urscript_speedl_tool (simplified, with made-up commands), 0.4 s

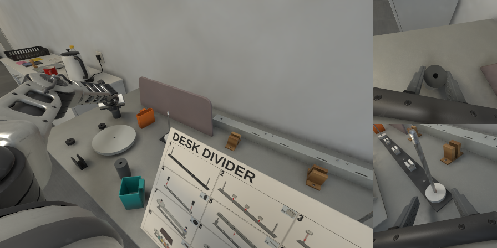R 449 448 127, -33 58 75, 91 0 41, 68. L -376 443 709, -30 71 64, 91 1 41, 39. Base. Head 36 38. Camera 1252, 0 62 79, 100 0 0

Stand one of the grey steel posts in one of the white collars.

right: speedl(in_tool([0.000, 0.000, 0.000, 0.00, 0.00, 0.00]), a=5)
right: rq_move(98)
left: speedl(in_tool([0.018, 0.000, -0.018, 0.00, 0.00, 0.00]), a=5)
left: rq_move(180)
set_base([0.000, 0.000, 0.000])
set_head([0.00, 0.00])
